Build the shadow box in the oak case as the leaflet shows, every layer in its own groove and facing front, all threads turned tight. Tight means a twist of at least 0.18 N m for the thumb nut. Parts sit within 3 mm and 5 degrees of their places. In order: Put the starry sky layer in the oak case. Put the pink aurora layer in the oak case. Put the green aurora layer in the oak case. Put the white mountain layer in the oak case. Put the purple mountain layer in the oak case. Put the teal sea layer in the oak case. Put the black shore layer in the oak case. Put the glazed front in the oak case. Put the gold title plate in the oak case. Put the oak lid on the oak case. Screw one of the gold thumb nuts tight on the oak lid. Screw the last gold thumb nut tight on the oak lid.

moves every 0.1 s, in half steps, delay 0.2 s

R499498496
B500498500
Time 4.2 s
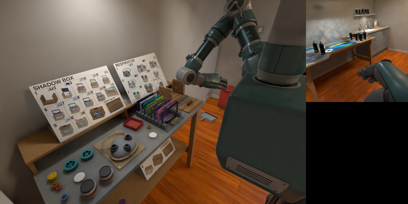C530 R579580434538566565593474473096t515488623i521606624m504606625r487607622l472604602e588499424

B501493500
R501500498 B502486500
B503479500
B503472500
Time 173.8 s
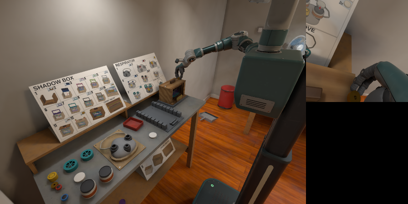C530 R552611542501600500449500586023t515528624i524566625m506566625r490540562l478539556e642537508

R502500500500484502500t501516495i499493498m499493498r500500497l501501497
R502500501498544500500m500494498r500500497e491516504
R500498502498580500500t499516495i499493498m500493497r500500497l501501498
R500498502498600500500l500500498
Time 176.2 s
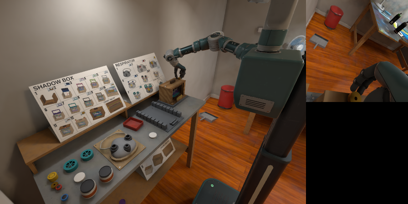C530 R552610543500600500584500554022t515528624i524564625m506566625r490541556l478542551e603536504

R501500496500384500500e607508517
R501498496502382501500t500501499e614522514
R501496498502382501500
R501498498502382501500
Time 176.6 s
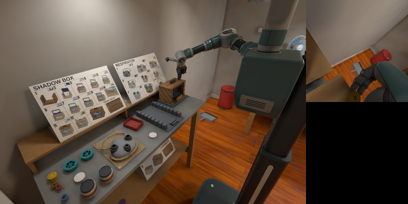C530 R552611543501600499517501598022t515528624i524564625m506566625r490541556l478542551e623533508

R500498498502408501500i499499500
R500498498501452504500
hold
hold
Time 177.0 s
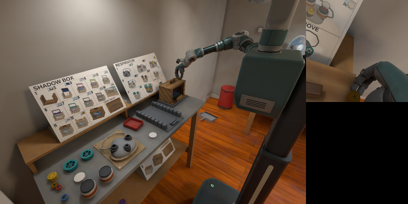C530 R552611542501600500448500586023t515528624i523565625m506566625r490541556l478542551e643536508

Rt500501500
R502498500500484500500t500499500i501501500r500499510l501497508
R501498498500454500500t501505500i500498500m500498500r500499509
R501498498502432500500t501511498i500496499m500496499r500500503l500499503
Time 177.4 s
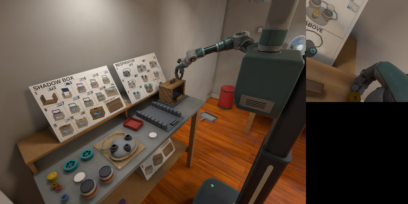C530 R552611542500600500446500584022t515528624i523564625m506566625r490541557l478542552e644537508

R501498498502456500500t501514496i499494498m500494498r500500497l500500497
R500498498500516500500t500514496i499493498m500494498r500500497l501500497e500518502
R500498498498562500500r500500497l501501498
R500498500500588500500t500514496i499492498m499493498r500500497l501501498
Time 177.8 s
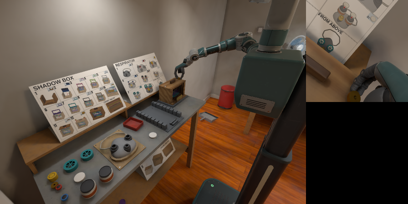C530 R552611542500600500422501563019t516530624i523564625m506564625r490540562l479539556e649538508

R500498500500606500500l500501498
R500498500500616500500r500501497l500500498
R500498500500618500500e396490503
R502498500500618498500i499494499l500501498
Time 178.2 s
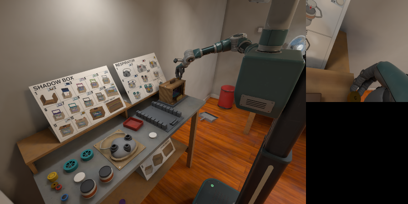C530 R552611542499600499476501597018t515530624i524563625m506564625r490540559l479540553e641540509

R502496500500620498500t502513496i499495499m500495498l500501499
R502498500498620499500t501506498i500498499m500498499
R501498498498618499500t501500500i500500499m500501500l500499501
R503498495498562499500t501500500i500502500
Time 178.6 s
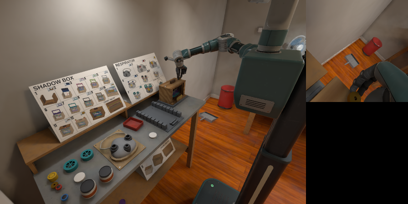C530 R552610543499600500556500583018t514529624i523562625m506563625r490541557l478541551e620539509

R501498496500472498500t501499500i500503500m500502500
R503496497502406500500
R503496495502384500500
R501498496502382500500t500501500
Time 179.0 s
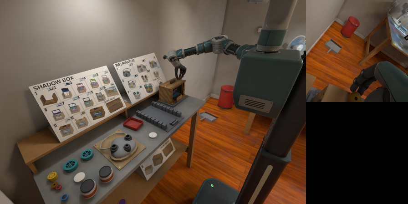C530 R551610543500600500570500571023t514527624i524564625m506566625r490541557l478540552e611541507

R499500496502382500500e602494504
R499500496502380500500
R501498496502380500500
R501498496500390502500
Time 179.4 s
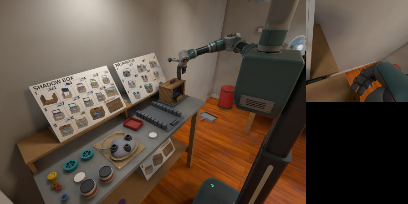C530 R552611543500600500496500600024t515526624i524565625m506566625r490541557l478540552e631539509

R501498498500404502500r500500501
R500500498500414502500e539502493
R500498498500440502500
R498496499501472504500i500499500
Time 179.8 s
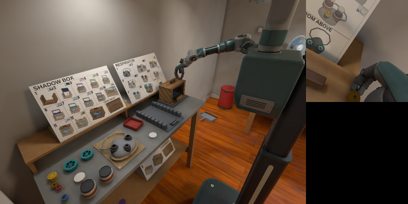C530 R552611542501600499430501571023t515527624i524565625m506566625r490541557l478540552e647541508

hold
hold
hold
hold
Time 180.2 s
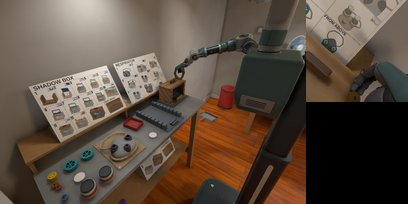C530 R552611542500600500417500556023t514527624i524565625m506566625r490541558l478540552e650541508

hold
R499498496
Rt500501499
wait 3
R501498498t500499501i500502501m501501501r500499508l501499507
R501500498t501505499i500499500m501498499
Rt502515496i499494498m500493497r500500503l500500503
Rt503526491i498488496m499488495r500500498l500501498
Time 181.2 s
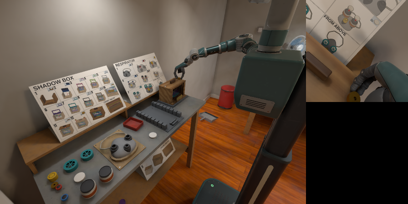C530 R552611542500600500417500556024t514526624i524565625m506566625r490540560l479539554e650541508

Rt503529490i498487496m499488496
R500498498500504500500r500500497l501501498
R500498498500528498500i498487496m500489496r500500497l501501498
R500498498500556498500t502527489l500501498
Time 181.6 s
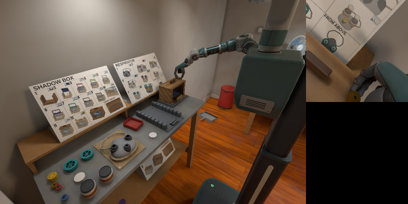C530 R552611542500600499417500556018t515530623i523563624m505563624r491540562l479540556e650541508

R500498498500572500500m500489495r500500497l500500498
R500498498500574500500t504527489l500500498
R500498500500576500500
R500498500502576500500m500488495r499501499l500501498
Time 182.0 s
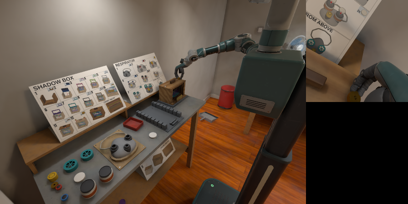C530 R552611542500600499439501579017t513531624i523562625m506563624r491540559l479541554e646540508

R502498500502576500500
R502498500500576498500e433490502
R502498500498576499500t508527489r500501499
R501498498500570498500
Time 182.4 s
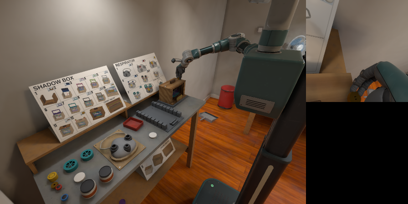C530 R552611542499600500486500599017t511531623i523562624m506563624r490541557l478541551e636539509

R501498498500546498500
Rt511527489m499487494r500502499
R503498497500504500500
Rt513527489
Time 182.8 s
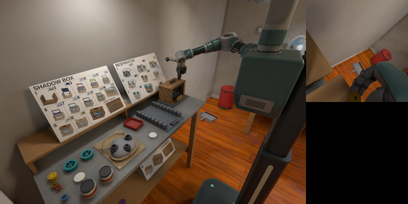C530 R551611543500600500530500595016t509531623i524561624m506564625r490541557l478542551e624538509

hold
R503498497500498500500
R503498497500476500500
R503498497500458500500t510521493i498492497m500490496
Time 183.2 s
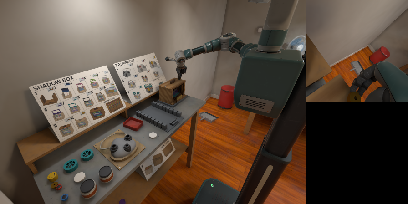C530 R552611543500600500532500595016t510531623i524561624m506563624r490543556l478542551e624538509

R503498497502466500500t503507498i499497499m500497499
R501498498502484500500t497500500i500499500m500501500
R500498498t496499499i500500499m500502500
Rt497499500i500501500m500503500
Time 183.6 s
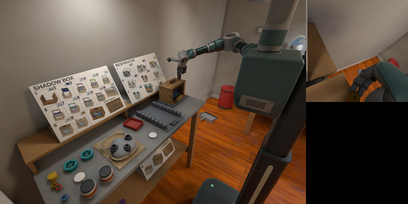C530 R552611542500600500512500599018t514530624i524563625m506563624r490543556l478542551e629539509

Rt499499499i500502500m500503500
Rt499499500i500502500m500502500
Rm499500500
Ri499500500m500499500
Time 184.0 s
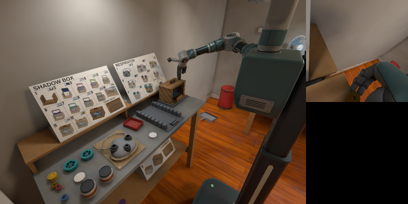C530 R552611543500600500511500599023t511527624i524564625m506566624r490543556l478542551e630538509

Rt502499500i500501500m500500501r500499502l500499502
Rt503499501i500501501m501501501r500498506l501497503
Rt504499501i500502501r500499504l500498505
Rr500497504l500499503
R500496498t502498500i500503500m500503500r500498504l500500502
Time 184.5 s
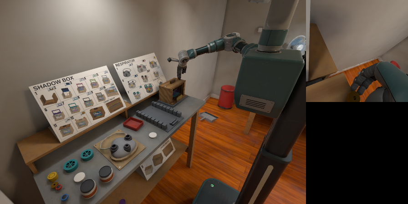C530 R552611543500600500511500599026t512526624i524566625m506567625r490542558l478540553e630538509

R500484498i500503500l501500502
R497470495500498500500
R485462479502490501500m500501500r500501502l500500502
R468464460505482503500l500500502
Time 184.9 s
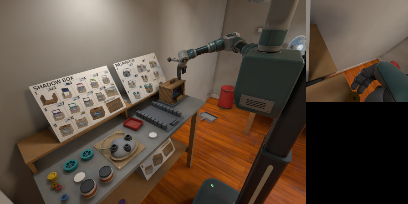C530 R552610543500600500511500599030t515524624i524569625m506569625r490539564l479539557e630538509

R447474441509470504500
R431484428512460505500
R424490422512452507500e475494498
R423492420514446509500e477492497
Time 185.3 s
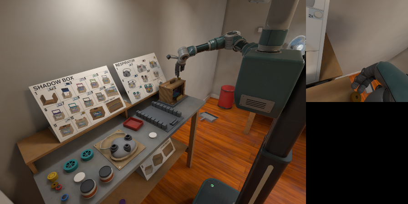C530 R546603536498600503499497600031t515524624i524570625m506570625r490540566l479539559e629536509

R425492419514442509500
R425494417514442509500
R423494420514446509500
R423494420514450509500
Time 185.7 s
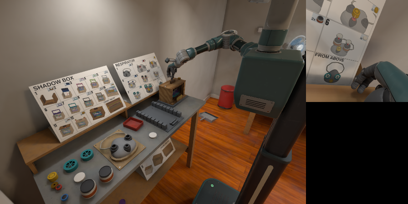C530 R530602521490599510463487592031t515524624i524570625m506570625r490540566l479539559e623534508

R423494420512456507500
R423494418510462506500e441498487
R423496420510464506500e441498485
R423496420510462508500e445500485
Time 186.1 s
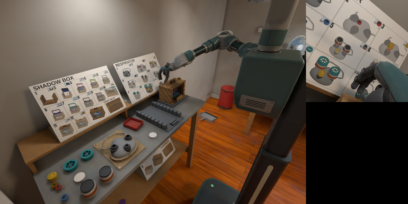C530 R514601505481597514434476571031t515524624i524570625m506570625r490540566l479539559e615535507

R423498420510456508500e449510486
R424498422513450509500e453510485
R425498421514444509500
R425498421517440510500
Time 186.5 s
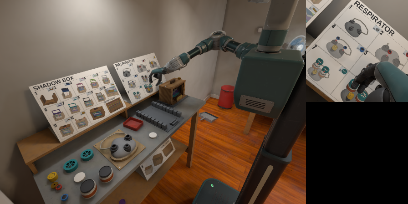C530 R498600489472595514418469549031t515524624i524570625m506570625r490540566l479539559e603535504

R424498422515440511500
R424500424514444509500
R432500430512452507500e451518475
R440498438510462508500e455524476
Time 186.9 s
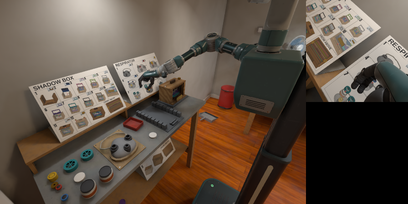C530 R482600473462592510409461509031t515524624i524570625m506570625r490540566l479539559e593536500

R453498452506474507500e462522478
R462498462505482505500e468512479
R475500475503490503500e475508483
R486500485500494502500e485504489
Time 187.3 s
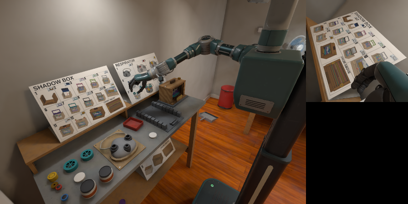C530 R469600461455589505412457481031t515524624i524570625m506570625r490540566l479539559e583539494

R494500493e495500495
Re495502497
R501500496
hold
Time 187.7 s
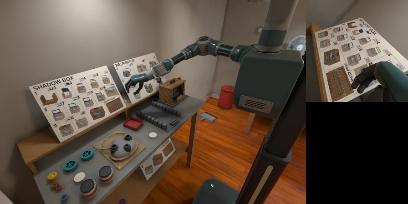C530 R465600457454589504414456475031t515524624i524570625m506570625r490540566l479539559e580540492

hold
hold
B501503503
B504510510
B508522521
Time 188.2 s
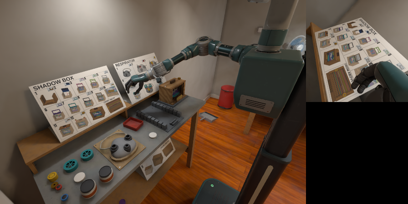C530 R465600457454589503414456476031t515524624i524570625m506570625r490540566l479539559e580540492

B512535532
B516546543
B518555551
R501498498502500500500 B520561557
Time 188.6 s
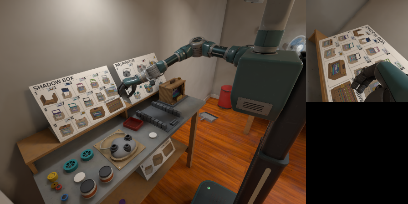C530 R452600442454589500415456470031t515524624i524570625m506570625r490540566l479539559e567540485

B520565560
B520565561
R503500497 B520564560
B519561557
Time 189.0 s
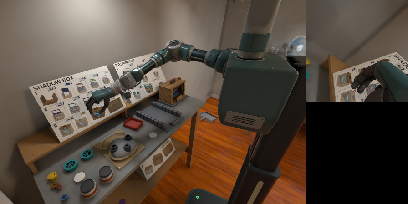C530 R422600399454589493421456456031t515524624i524570625m506570625r490540566l479539559e531539462

B518555552
B515547544
B512537535
B509526524
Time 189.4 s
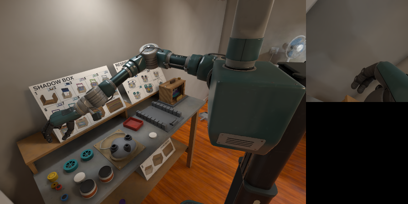C530 R401600353456589486429457444031t515524624i524570625m506570625r490540566l479539559e498540433

B505513513
hold
hold
hold
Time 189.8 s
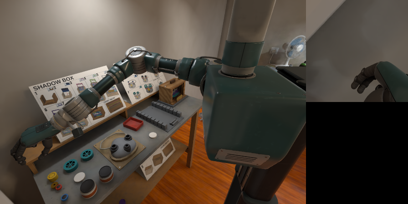C530 R395600334457589484433457440031t515524624i524570625m506570625r490540566l479539559e484539416

hold
hold
hold
hold
